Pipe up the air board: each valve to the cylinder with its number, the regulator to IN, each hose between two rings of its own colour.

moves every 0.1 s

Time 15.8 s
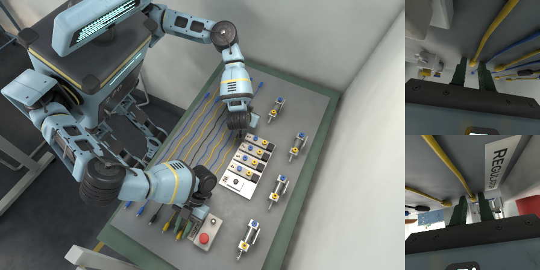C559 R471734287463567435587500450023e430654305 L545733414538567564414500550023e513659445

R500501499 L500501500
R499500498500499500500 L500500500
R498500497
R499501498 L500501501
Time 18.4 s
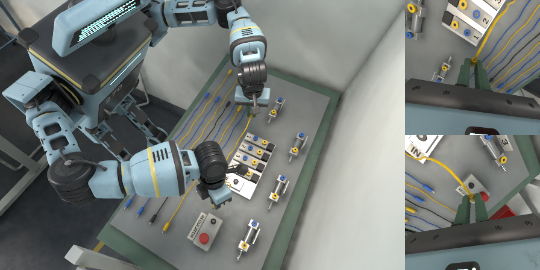C559 R503698303511597481546478414011e421640301 L537698385512599497403513519011e516643462

R535500516512511480500e501508498 L493500470478493505500
R533502515512511480500 L493503472478493505500
R531499514511511479500 L495499473477493504500
R529503513511511480500 L495503475478493505500
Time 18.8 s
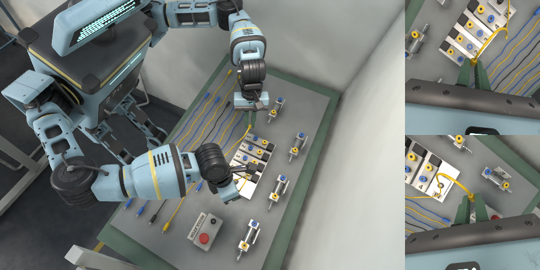C559 R518698310538592493524483404011e421644300 L535698372507594465401510505011e518649467

R531504514511510481500 L494504473479494505500
R534507515510509482500 L494507470481494504500
R538516517509508485500 L493515468484495503500e500517495
R540524517507507488500 L493522467487496502500
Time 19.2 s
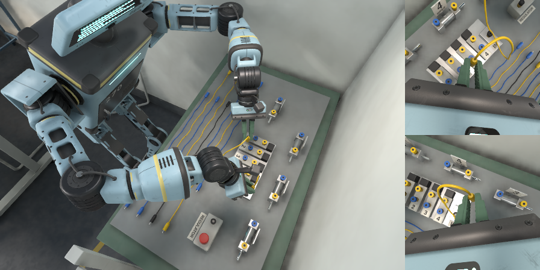C559 R532701316560580499507494400011e425651301 L532701360506581441400503495011e519657468

R534525515505505490500 L494523472490497502500
R523521510504504493500 L496520481493498502500
R510511504502502496500 L498510491496499501500
L499503498
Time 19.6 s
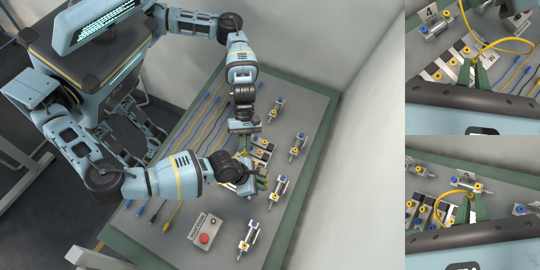C559 R543710321567574500500500400011e431658306 L530709351505574433400500491011e518664464

R500500500
hold
hold
hold
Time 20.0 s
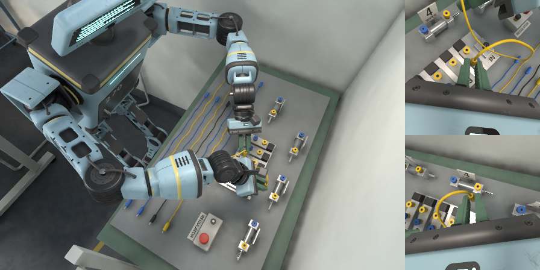C559 R543710321568573500501500400011e431658306 L530709351506574433400500491011e518664464

hold
hold
R507502498 L504502492
R516506496 L507505484
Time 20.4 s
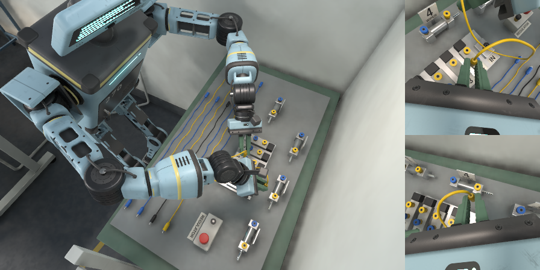C559 R544710321568573500501500400011e432659307 L531709350506574433400500491011e518664463

R522511494 L508510479499499500500
R522514493500500501500 L509513479
R517514495 L508514483
R511513498 L505512489500500499500
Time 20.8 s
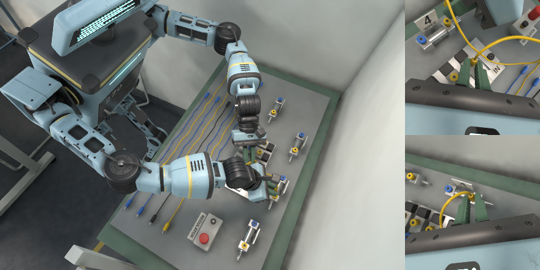C559 R553716318567574501501500400011e440664316 L534715341506573432400500491011e515668454

R505510499 L502510495
R502508500 L500508498
R500507499 L501507500
R500508499 L500508501
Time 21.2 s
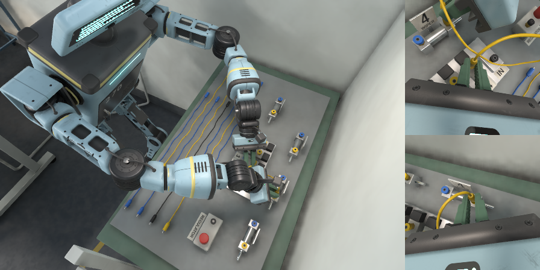C559 R554719318567574500501500400011e441667318 L535718340507573432400500491011e514670452

R499508499 L500507502501500500500
R498509500500500501500 L500508502
R499511500 L501510501502500501500
R500513501500500503500 L502512499
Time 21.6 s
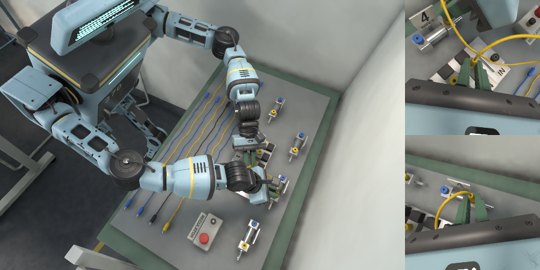C559 R554720318569573500501499400011e441668318 L535719340507573432400501491011e514671452

R501513500 L501513499
R501512499 L500512500
R500513499501500503500 L500512501
R500513500 L501512501503500501500
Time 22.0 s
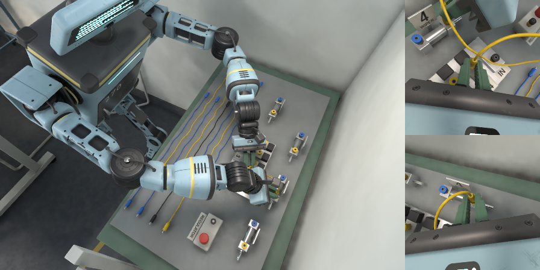C559 R554720317568573500501500400011e442668319 L535720340507572431400501490011e514672452

hold
hold
R501511500 L501520502504500501500
R501509499500500502500 L501526502505500501500
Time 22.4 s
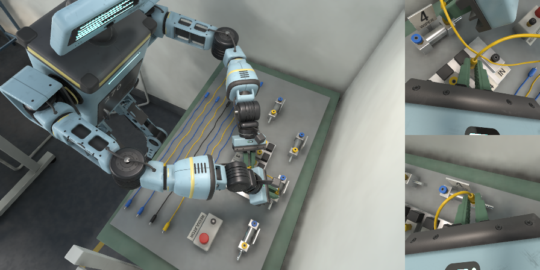C559 R554721317568573500500500400011e442668319 L535720340507572431400501490011e514672452

R502508499 L501528503
R502507499 L501529503
L501529503
R502508499 L501523503
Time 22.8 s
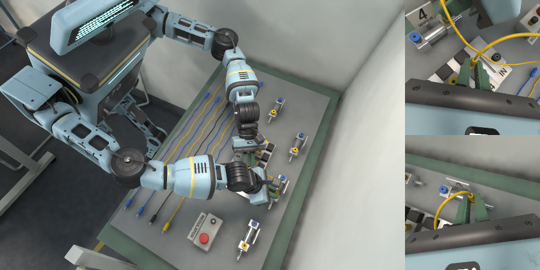C559 R554721317568574500500500400011e442668319 L535721340507572431400501491011e514673452

R500518499500500503500 L502516501505500501500
R498528499500500504500 L503508500503500501500
R497531500500500505500 L503505499
R496529500 L503504499
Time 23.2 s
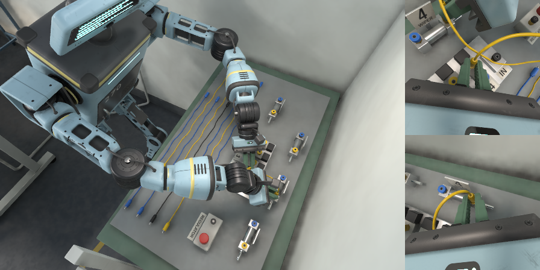C559 R554722317569573500500500400011e442669319 L535721340507572431400501491011e514673451

hold
R497527500 L503503499
R498514500500500504500 L502500499501500501500
R499500500500500502500 L500496500
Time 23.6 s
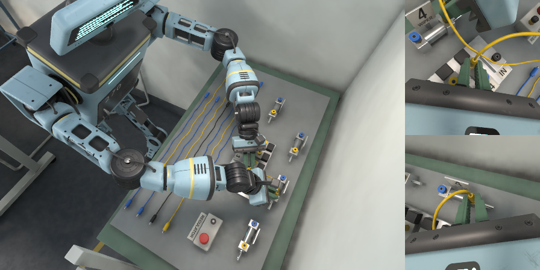C559 R554722317569573500500500400011e441669319 L535721340506573432400500491011e514673451

R500497501
hold
hold
R499497501500500499512 L500496500499500500512
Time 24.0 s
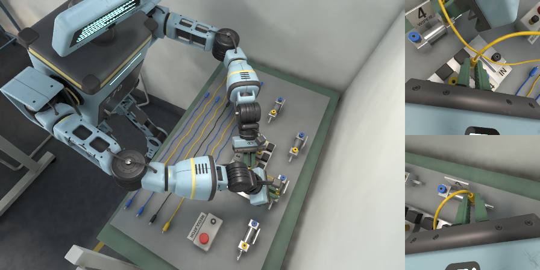C559 R554722317567574500500500400011e441668319 L535721340506574433400500491011e514672451

hold
hold
hold
R499501499 L500501502
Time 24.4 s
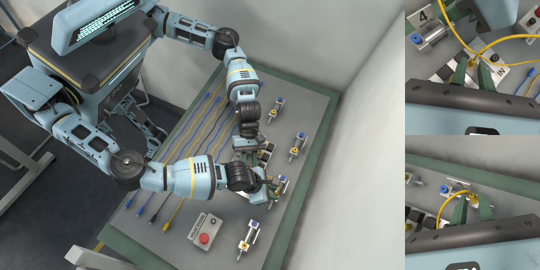C559 R554721318568573500500499400023e441668318 L535720340506573432400500491023e514671451

R493491499 L500491509
R485478501e486480479 L500479518501500499500
R478467504500499501500 L503469531505501499500e509475526
R474464507499498503500 L506467542509503498500e509470528
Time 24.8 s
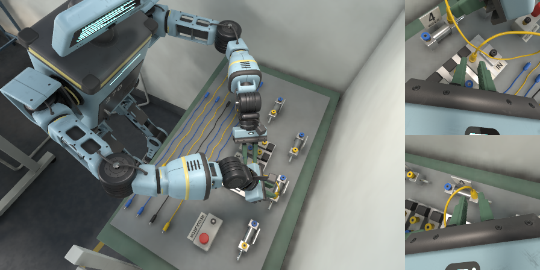C559 R549712318568574500501499400023e436660311 L535712347507575434400501491023e517666459

R472471508498498505500 L511473549511504498500
R470484509496496507500 L511485552513504498500
R474492508493493513500 L510493546517505497500
R478498506490490518500 L508498538521507496500
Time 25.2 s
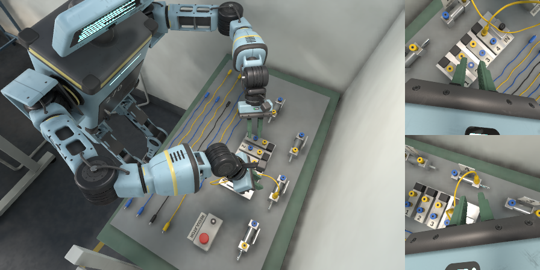C559 R537703322559581499507493400023e430651305 L540703368507586449400507498023e519656471

R479501505489488520500 L508501537522507496500
R478502504488489521500 L509501539523507496500
R477501506488489521500 L510501543523507495500
R476500506488489520500 L510501545522507495500
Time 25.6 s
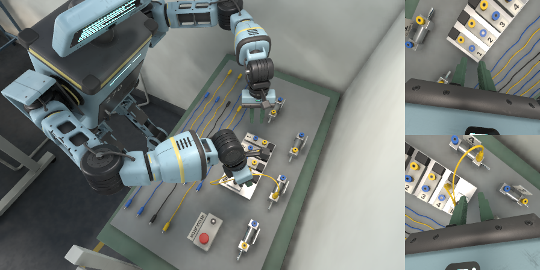C559 R528703323537593493525483405023e434646310 L543703382509597476401511510023e518650471

R474500505488489520500 L511501548522507496500e498484506
R474501505488489521500 L511500548522507496500e498485505
R475502505489489521500 L511500547522506495500
R476502504489489520500 L511501545523506495500
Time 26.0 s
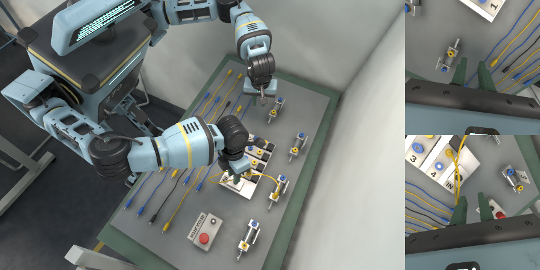C559 R516703326507597478550478416023e439642317 L548703406516598510404513525023e518644474

R476503503488489520500 L511502543523507495500
R478502503488489520500 L510501539522507495500
R480503503488489520500 L509502536522507496500
R480504503488489520500 L509503535522507496500
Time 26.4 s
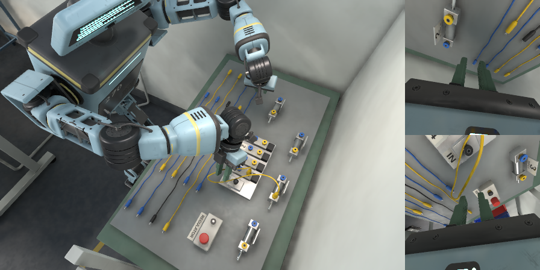C559 R506705327483590460569482430023e444641325 L553704423525588540408509539023e517642474

R476509504489490518500 L511508542518505496500
R471515507490491516500 L513514551515504496500
R471523507491492516500 L513522552513504497500
R474528507491492515500 L511527547512504498500e501509517
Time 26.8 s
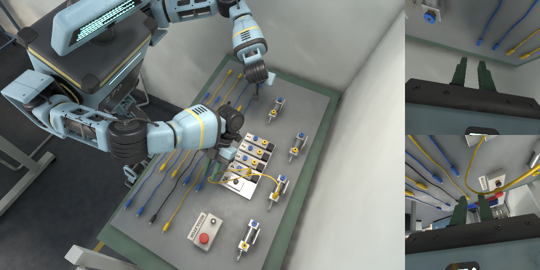C559 R495711330469577444582492443023e446644328 L558710443533575557412504546023e518644481

R480528505493493513500e508515510 L509526536510503498500
R487521502495495509500 L506519524507502498500
R494510501497498505500 L503509512504501499500
hold
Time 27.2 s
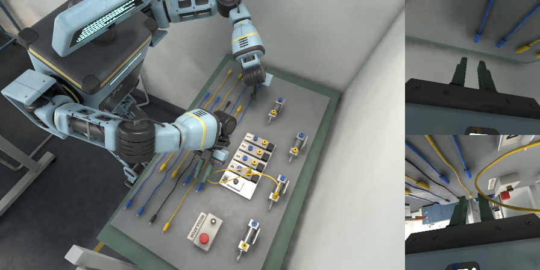C559 R488720331463567435587500450023e449649332 L561718455537567564413500550023e518647484

R500500500500500500500
hold
R500502500 L500502500
R499508499 L500508501
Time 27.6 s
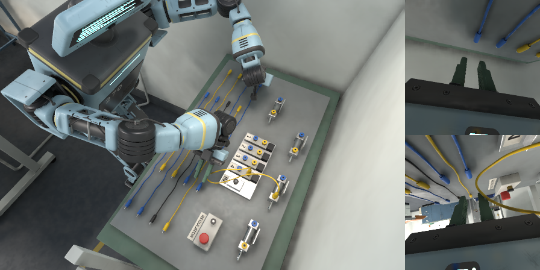C559 R488720331463567435587500450023e449649332 L561718455537567565413500550023e518647484

R498515497 L500516502
R498521495 L501522502
R498524495 L501523502
R498522496 L501521502
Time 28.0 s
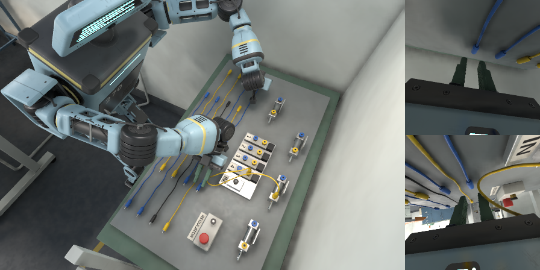C559 R487728329463567435587500450023e449654331 L561727456537567565413500550023e518652483

R498518497 L501518502
R499513498 L501513502
R500509499 L500509501
R500505500 L500505500
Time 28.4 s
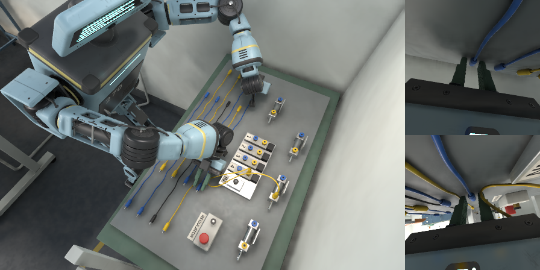C559 R487734328463566435587500450023e449658331 L561733456537567565413500550023e519655482

hold
hold
R500502500501500500477 L500501500500501500477
hold
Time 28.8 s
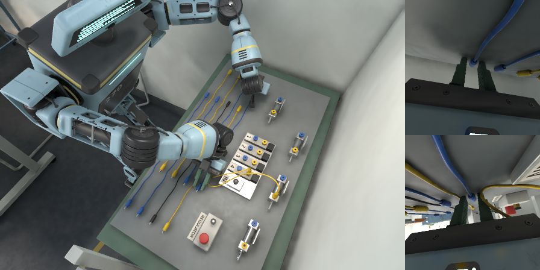C559 R487734328463566435587500450021e449658332 L561733456537567565413500550023e519655482

hold
hold
hold
hold
R501490500502501497500 L500490496496498500500
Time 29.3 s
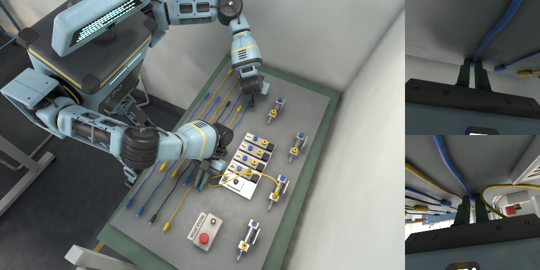C559 R487734329463567435587500450011e449658331 L561733456538567564414501550011e519655482

R502476501504503493500 L499476490492495500500
R504460503506505490500 L498461483489493499500
R504451505507507488500 L497453478487492499500
R506449507508508487500 L497450469485491499500
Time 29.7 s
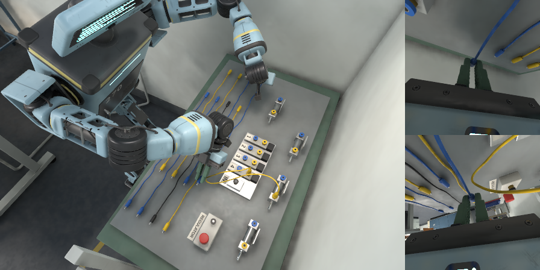C559 R488719330469576443583492444011e445647324 L561718450533576556410509542011e518648486

R508452507509508486500 L497453462483490499500
R509463507509509485500e485475488 L497463457482490498500e498482488
R510473508510510484500 L497472456481489498500
R510484508510510483500 L497482458480488498500
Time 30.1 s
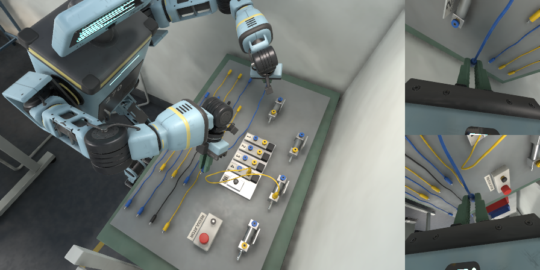C559 R493701334483590460569482430011e438636318 L559700430527589536404521520011e517641482

R510489508511510482500 L497490460479488499500
R511493508511510482500 L497495457478488498500
R511494508511510482500 L497497454478487498500
R512497508511510481500 L497498450478487498500
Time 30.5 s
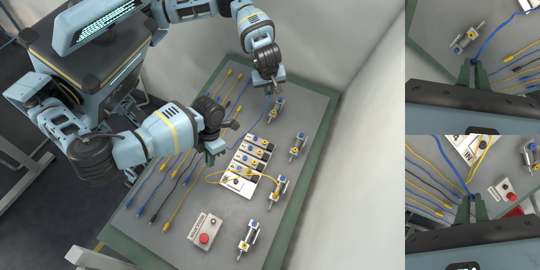C559 R497698337504597476552478417011e431634311 L558698411525596511404526494011e517642478

R512498508511510481500 L497499447478488498500
R512499508511510481500 L497500445478488497500
R512500508511510481500 L498500446477487497500
R512501508511510482500 L498500449477487498500e500506488
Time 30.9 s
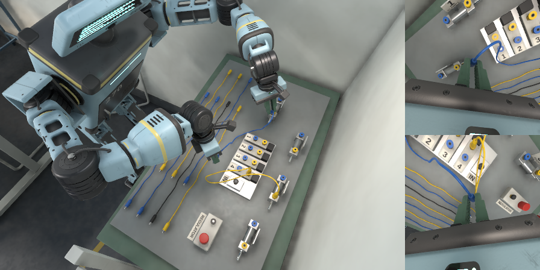C559 R503698341529595490532480407011e424637304 L556697387529594484408522468011e518645471

R512502507511510482500e486507487 L498501453478488498500
R511502506511511481500 L499501458478488497500
R511502506511510481500 L499502460478488498500
R511507507509508484500 L499506455482490498500
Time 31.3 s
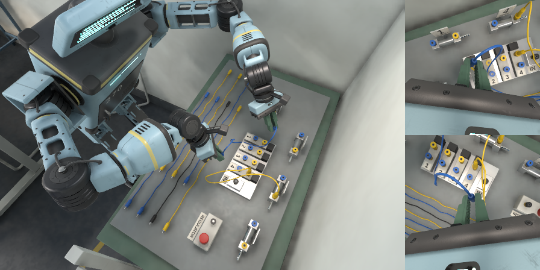C559 R508699344553585498513490401011e419641298 L556698369536584460416511446011e518649466

R513512507508507488500 L498512447486492498500
R512518507507506490500 L498518446488493498500
R511522507506505490500 L498522451489494499500
R508522506504504492500 L498520461492495499500
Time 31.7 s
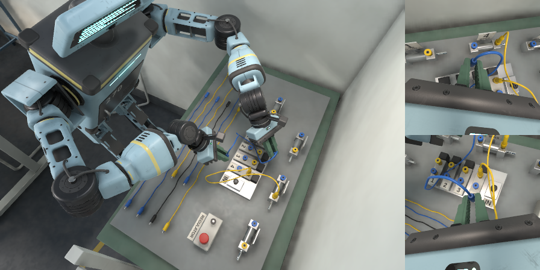C559 R512707347565576501503498400011e419650297 L555706346542576450422502437011e515657450

R506517504503503494500 L499515473494496499500
R503509502502502496500 L500509487
L500504497499500499500
R500500500
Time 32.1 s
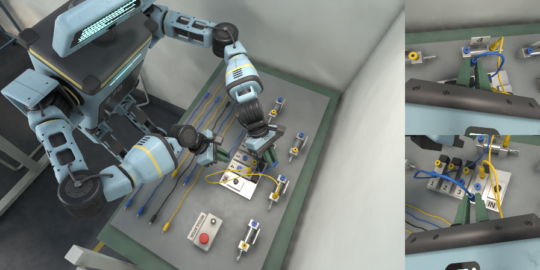C559 R514710347568573501501500400011e420655297 L555709341544573448424500435011e513661444

hold
hold
R508503497e505497504 L508502495
R516506495500500501500 L515505491
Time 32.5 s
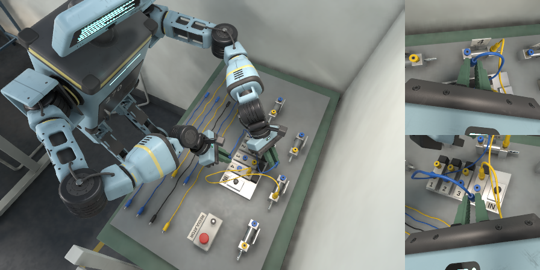C559 R515711347568573501501500400011e421655297 L556709341544573448424500435011e512661443

R521509494 L519510488
R522514495500500501500 L520514488499499500500
R518514496 L516512490
R511513497 L511511493
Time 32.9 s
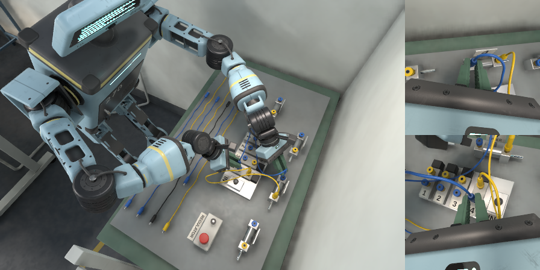C559 R524717345567574501501500400011e426657301 L564715336544573448424499435011e507666434

R505510498 L505508497
R501508500 L501508499
R500507500 L500508500
R500508500500500501500 L500508500501500500500
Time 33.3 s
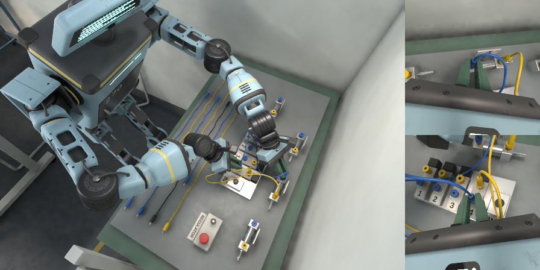C559 R525720344567574501501500400011e427660302 L565718335544573448424500435011e505668431

R499508499 L500507501
R498510499 L499509502
R499512500500500502500 L501510501501500501500
R501513501 L502512501502500502500
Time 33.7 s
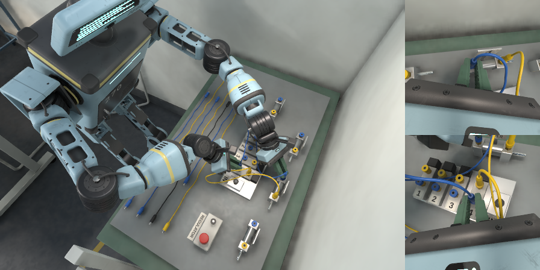C559 R525721344568573500501499400011e426661302 L565719335545573448424500435011e505669431

R501513499 L501512500
R501514498 L500512499
R500514498 L500513500
R500514499
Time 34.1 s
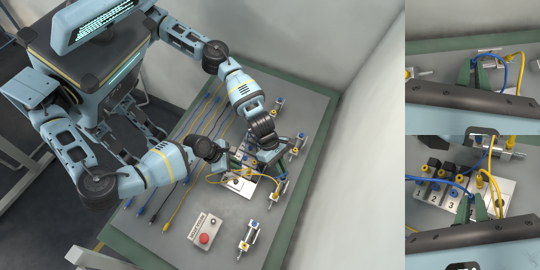C559 R525721344568573500501500400011e426661302 L565719335545573448424500435011e504669430

hold
hold
R501512499e504498503 L500522502503500503500
R502510498 L499530502504500504500
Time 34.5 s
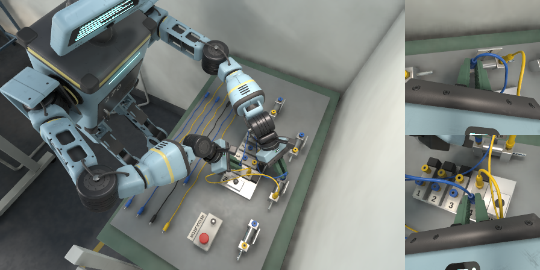C559 R525721344568573500501499400011e427661302 L565720335545572448424500435011e504670430

R503509498 L498532502
R503508498 L498530502
hold
R502509498 L498527503
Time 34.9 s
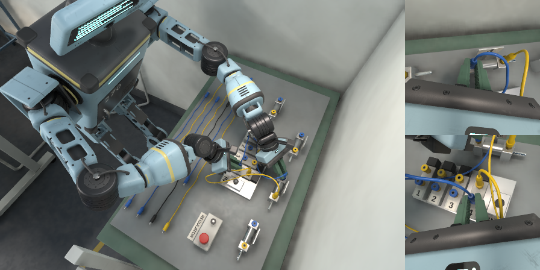C559 R525721344567574500501500400011e427660302 L565721335545572447424500435011e504671429

R500516499 L500518501503500504500
R499523499500500504500 L501508500502500503500
R498527499 L501505499502500502500
R498526499 L502503499
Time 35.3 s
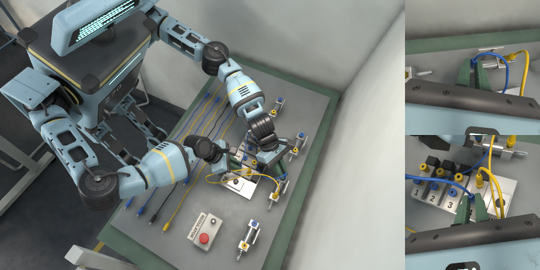C559 R525722344568573500501499400012e427662302 L565721335545573448424501435011e504670430

hold
R497521499 L502502499
R498511500500500504500 L501499500500500500500
R499500500500500502500 L500496500
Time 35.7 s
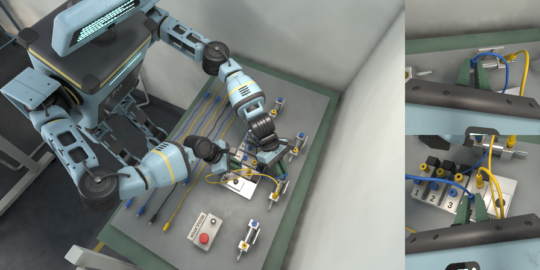C559 R525722344568573501501500400011e427662302 L565721335544573448424500435011e504670430

R500498500 L499496501
R500497500
hold
hold
